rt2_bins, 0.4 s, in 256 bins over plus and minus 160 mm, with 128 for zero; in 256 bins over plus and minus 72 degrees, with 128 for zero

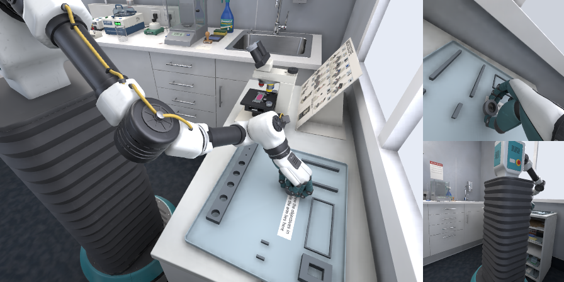R 265 -681 841, 0 0 -100, 1 -100 0, 32, tips 15 23 125, 24 70 125, 6 70 125, -10 41 66, -21 39 60. Base. Camera -202 -741 1382, 60 47 -65, 59 -81 -3

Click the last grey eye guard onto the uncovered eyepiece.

0 128 128 128 128 128 128 203 129 137 125 127 125 127 128 124 127 128 128 128 128 128 127 128 128 128
